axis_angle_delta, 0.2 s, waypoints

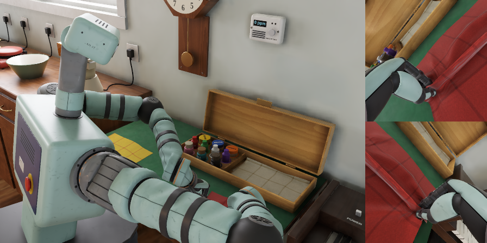R 462 -306 15, 0 0 -100, 97 25 0, 0, tips 12 31 105, 18 41 105, 3 40 105. L 415 -113 14, 0 0 -100, -97 -25 0, 0, tips 13 -30 104, 18 -39 105, 4 -37 105. Base. Camera -114 -783 733, 51 74 -45, 83 -56 0

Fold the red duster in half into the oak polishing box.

right position: 0.1 0.0 0.8; rotation: -0.19 0.95 -0.24 0.1; gripper: 0.0; thumb: 0.5 3.5 -1.9; index: -0.3 -2.2 -1.2; middle: 0.1 -1.1 -0.7
left position: 0.0 0.1 0.7; thumb: 0.4 -3.1 -1.5; index: -0.4 2.1 -1.2; middle: 0.1 1.0 -0.6
